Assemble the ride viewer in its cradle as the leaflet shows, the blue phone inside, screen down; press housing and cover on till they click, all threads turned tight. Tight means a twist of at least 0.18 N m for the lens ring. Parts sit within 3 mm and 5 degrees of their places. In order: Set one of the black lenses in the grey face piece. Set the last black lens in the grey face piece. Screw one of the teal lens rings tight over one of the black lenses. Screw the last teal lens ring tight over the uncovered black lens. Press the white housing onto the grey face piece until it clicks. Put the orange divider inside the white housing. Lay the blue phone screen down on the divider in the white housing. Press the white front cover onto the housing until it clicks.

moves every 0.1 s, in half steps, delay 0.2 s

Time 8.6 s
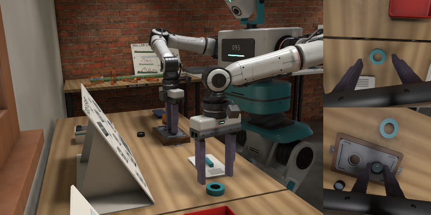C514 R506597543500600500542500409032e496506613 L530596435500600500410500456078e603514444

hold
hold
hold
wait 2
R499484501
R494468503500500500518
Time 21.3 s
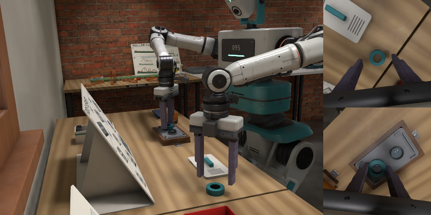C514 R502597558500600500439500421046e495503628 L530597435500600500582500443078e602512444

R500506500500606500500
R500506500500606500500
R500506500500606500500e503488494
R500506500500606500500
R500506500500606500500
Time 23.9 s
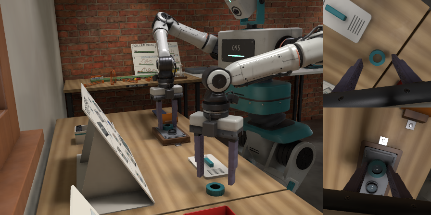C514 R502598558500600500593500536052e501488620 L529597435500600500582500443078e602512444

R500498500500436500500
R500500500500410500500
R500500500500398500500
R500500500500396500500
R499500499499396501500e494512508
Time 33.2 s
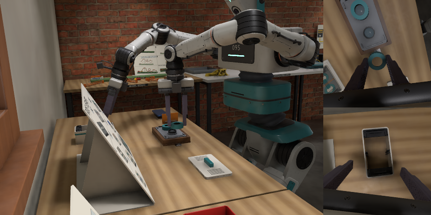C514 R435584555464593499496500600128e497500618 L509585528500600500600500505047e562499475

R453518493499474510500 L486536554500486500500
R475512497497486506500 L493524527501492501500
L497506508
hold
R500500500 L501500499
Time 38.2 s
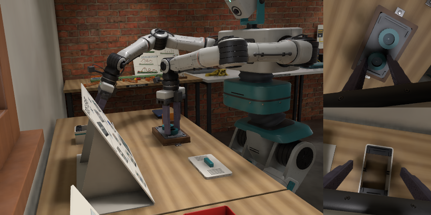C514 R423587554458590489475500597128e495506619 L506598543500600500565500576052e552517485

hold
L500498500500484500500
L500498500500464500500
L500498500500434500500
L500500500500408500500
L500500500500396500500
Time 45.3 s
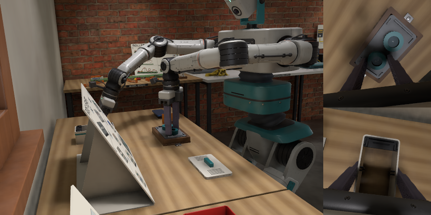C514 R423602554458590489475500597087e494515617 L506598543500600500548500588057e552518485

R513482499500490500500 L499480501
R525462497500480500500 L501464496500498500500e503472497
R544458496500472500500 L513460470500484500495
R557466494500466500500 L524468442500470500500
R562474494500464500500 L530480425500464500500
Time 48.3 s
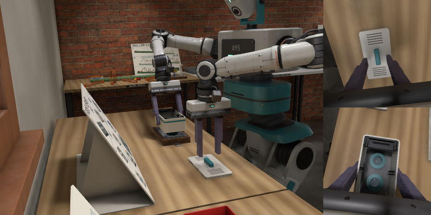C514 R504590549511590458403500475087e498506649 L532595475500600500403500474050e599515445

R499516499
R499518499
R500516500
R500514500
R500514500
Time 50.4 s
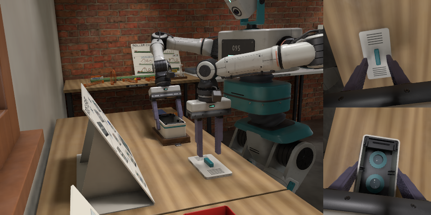C514 R504596548511590457403500475087e497509648 L532595475500600500403500475050e599515445

hold
R500502500500500500521
hold
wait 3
R500500500
R500480500
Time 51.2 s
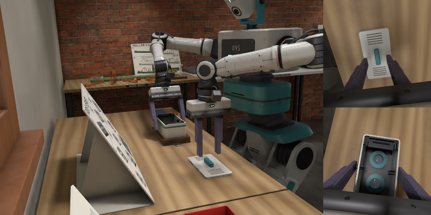C514 R504596548511590457403500475108e497509648 L532595475500600500403500475050e599515445

R499442501e509470511
R500422514504506501500e514456520
R500432537511516503500e518454527
R499456561517524503460e521460535
R497480579520530503460e524470541
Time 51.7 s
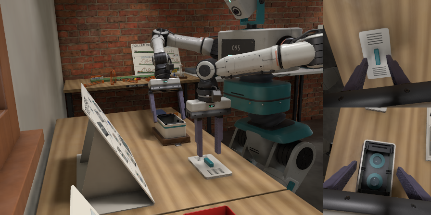C514 R504585550510590458403500477108e498504650 L532595475500600500403500475050e599515445

R499496589521532501460e524482544
R500504591523532500500e521492544
R500508591523530497460e521494538
R502512592523530497468e523496537
R503514591523532497500
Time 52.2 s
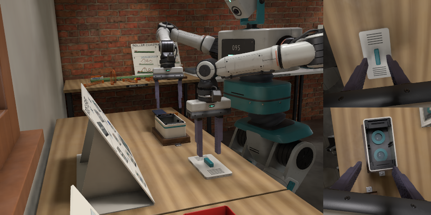C514 R504579571499596474400500504072e505497662 L532595475500600500403500475050e599515445

R504518589523532494500e516520535
R503526579520530494500e510532530
R503532565518526496500
R502526541513534496500
R501514516507556496500e496516501
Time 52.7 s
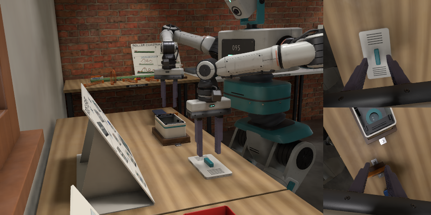C514 R505584595498600493406501534040e511501673 L531595475500600500403500475050e599515445

R500504503503572497500
R500500500500578500500
R500500500501578501500
R500500500500578500500
R499500499500560500500
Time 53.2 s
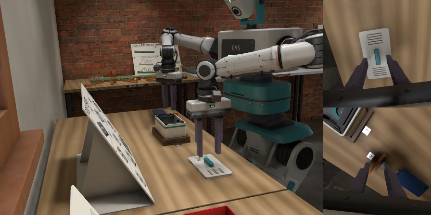C514 R506588600500600499437501578040e511504674 L532595475500600500403500475050e599515445

R500500500500528500500
hold
hold
R500518500500498500480
R500536500
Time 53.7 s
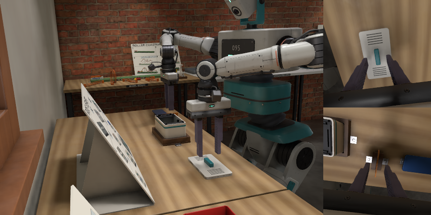C514 R506588600500600500475500597040e511505674 L532595475500600500403500475050e599515445

R500538500e493504493
R501530499
R500520500
R500512500
R500506500
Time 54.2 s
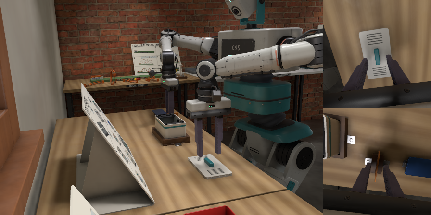C514 R506596600500600500474500597020e509506672 L532595475500600500403500475050e599515445

hold
hold
R500500500500500500480
hold
hold
hold
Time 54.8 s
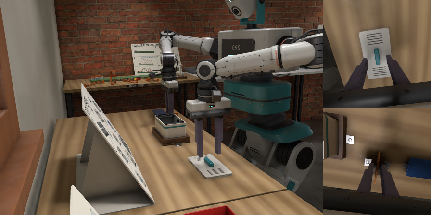C514 R506597600500600500474500597020e509507672 L532595475500600500403500475050e599515445

hold
hold
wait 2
R500476500
R500450497
R501434482500494500500
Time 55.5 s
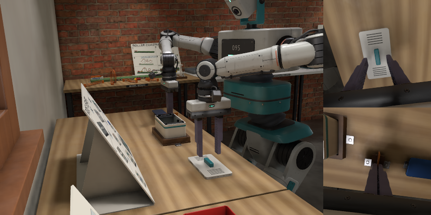C514 R506596601500600500474500597001e509507672 L532595475500600500403500475050e599515445

R499430462500488500500
R497434441500484500500
R498444425500484500500e474452427
R498454414500484500500e474452412
R497460409500484500500
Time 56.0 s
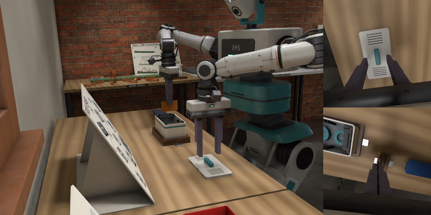C514 R505578590500600500465500594001e507499667 L532595475500600500403500475050e599515445

R498470408499484499500
R498478405499484499500
R497490404499484501500
R497502407499486501500
R498522428497488500500
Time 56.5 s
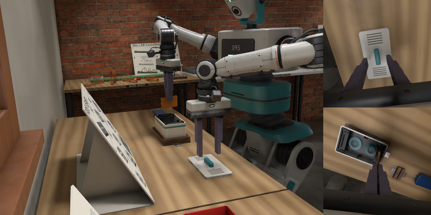C514 R504570565500600501451500587001e501490641 L532595475500600500403500475050e599515445

R498538453497490500500
R499528479499494501500
hold
hold
R499500501
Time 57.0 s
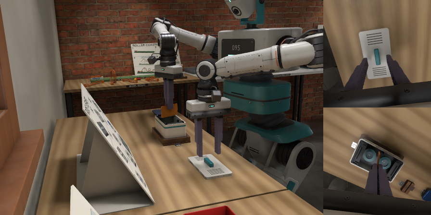C514 R504575551500600500443500582001e498493624 L531595475500600500403500475050e599515445

R499502501
R499510501
R497516500500498500500e500502497
R499518499
R500514500500504500500
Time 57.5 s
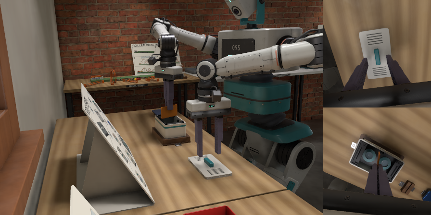C514 R504577551500600500443500582001e498493624 L532595475500600500403500475050e599515445

R500508500500530500500
R500502500500552500500
R500498500500548500500
R500500500500532500500
R500504500
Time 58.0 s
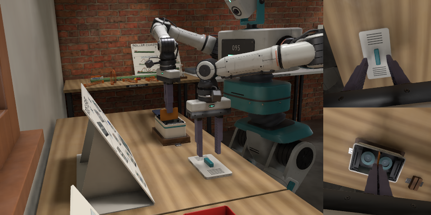C514 R504579551500600500465500594001e498493624 L532595475500600500403500475050e599515445

R500510500
R500524500
R500536500
R500546500
R500548500
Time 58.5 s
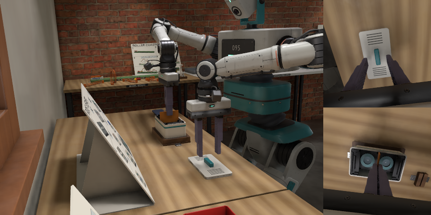C514 R503583551500600500475500597001e498494623 L532595475500600500403500475050e599515445

R500534500
R500518500500500500518
hold
hold
hold
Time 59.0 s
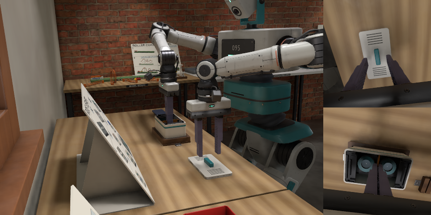C514 R504591551500600500474500597001e497499621 L532595475500600500403500475050e599515445

hold
hold
hold
hold
R500470500e506478506
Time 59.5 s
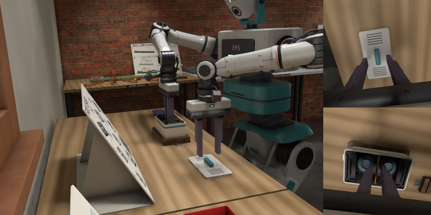C514 R504592551500600500474500597019e497499621 L532595475500600500403500475050e599515445

R499442504499498501540
R496448527499484501540
R493468552500470500540
R492482568501464499540
R492490574501462499539
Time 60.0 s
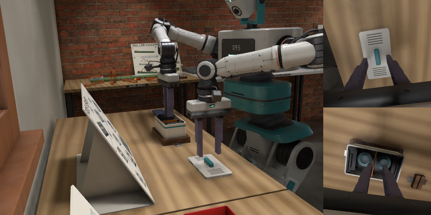C514 R503582555499600499466500594039e498494626 L532595475500600500403500475050e599515445

R490496575500462500500
R489498576500462500500
R489500576503462500500
R490502575503462500500
R490504575500462500500e526516576
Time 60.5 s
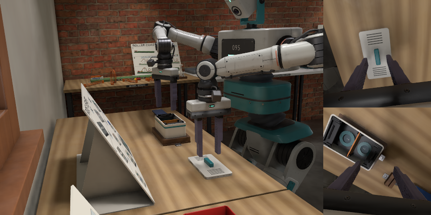C514 R500580578500600499432500574088e501497651 L532595475500600500403500475050e599515445

R489506576500462500500e530518575
R490506575501462499500
R490506575503462500500
R490508575501462501500
R490510575501462501500
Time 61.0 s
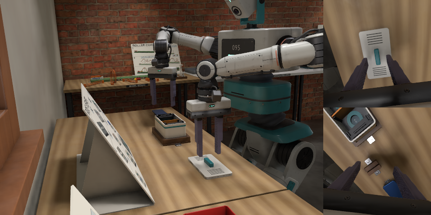C514 R498581596500600499412501548088e508502669 L531595475500600500403500475050e599515445

R490512575501460499500
R490514575501460499500
R490518575503462500500
R492520574501462501500
R492524571500462500500
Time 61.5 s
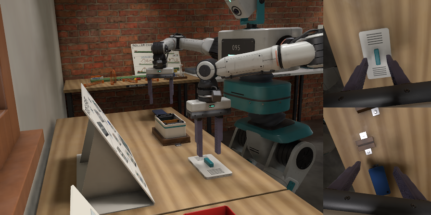C514 R496585619500600499400500509088e524514689 L532595475500600500403500475050e599515445

R490530566501462501500
R492538551503466500500
R494538534503472500500
R497524517500484500500
R500508506
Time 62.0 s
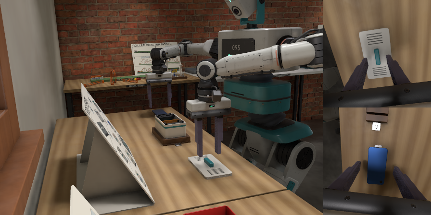C514 R494593634500600500402500478088e535522697 L532595475500600500403500475050e599515445

hold
hold
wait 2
R500512500500500500486
R499524501
R497526503
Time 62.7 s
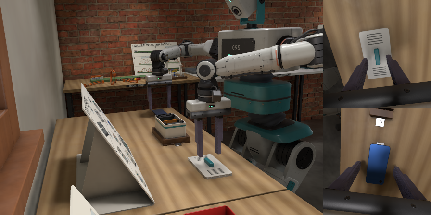C514 R494595636500600499403500474088e537523697 L532595475500600500403500475050e599515445

R499520501
R500512500
R500508500
hold
hold
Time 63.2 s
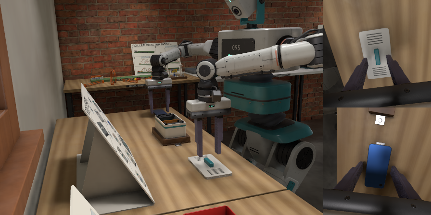C514 R493601636500600499403500474074e536523697 L532595475500600500403500475050e599515445

R500500500500500500479
hold
hold
hold
hold
hold
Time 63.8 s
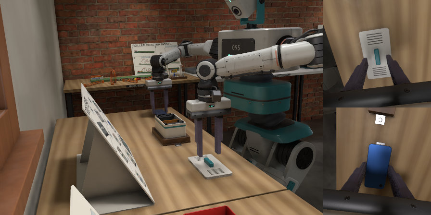C514 R494601636500600499403500474057e536523697 L532595475500600500403500475050e599515445

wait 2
R501468484
R504440465
R508436441
R511446421
R513458408
R514464404500500500500e429448435
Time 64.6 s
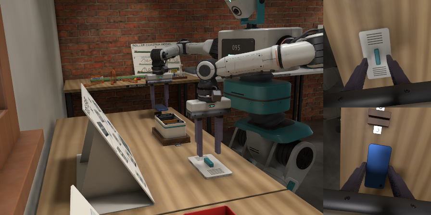C514 R494591629500600499403500474057e531520694 L532595475500600500403500475050e599515445

R514470404
R513472402
R514476401
R514478401
R513482400e459464408
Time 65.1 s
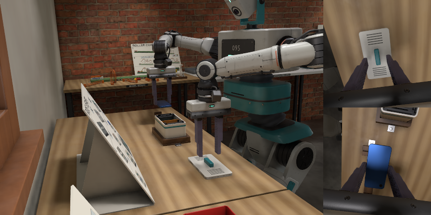C514 R498581602500600501403500474057e511506675 L532595475500600500403500475050e599515445

R513486400e466466404
R513488400499502501500e473476402
R513492400e479484402
R513500400e484492400
R514508404e490498405
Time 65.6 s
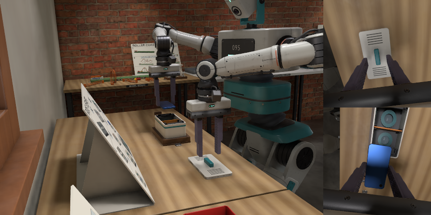C514 R501577575500600501403500475057e500497648 L532595475500600500403500475050e599515445

R511524424e494508424
R507534445e497512446
R501524473
R499508493
hold
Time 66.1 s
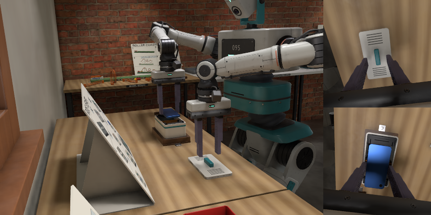C514 R504581551500600500403500475057e497498624 L532595475500600500403500475050e599515445

hold
hold
hold
R499504501 L500516500500500500482
R499510501 L500532500
R500514500 L500536500
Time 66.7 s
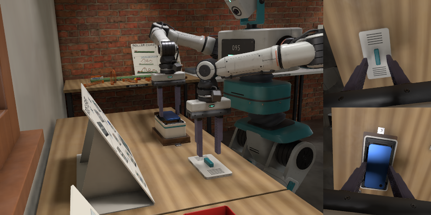C514 R504582551500600500403500475057e497498624 L532595475500600500403500475050e599515445

R501512501 L500528500
R501508501 L500520500
R500506500 L500512500
hold
hold
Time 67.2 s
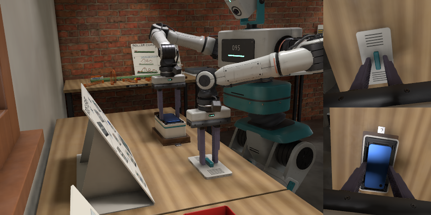C514 R504585551500600500403500475057e496500623 L531603475500600500403500475032e598518445

R500500500500500500510 L500500500500500500468
R500500500500500500506
hold
hold
hold
hold
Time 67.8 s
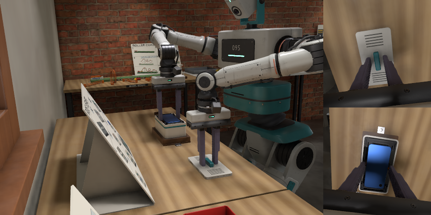C514 R504586551500600500403500475063e496500623 L531603475500600500403500475024e598518445

hold
hold
R500486500
R494470503500500500540 L497494503
R469462511500500500540 L493466516e490480504
R442464521500500500540 L485438533e480468509
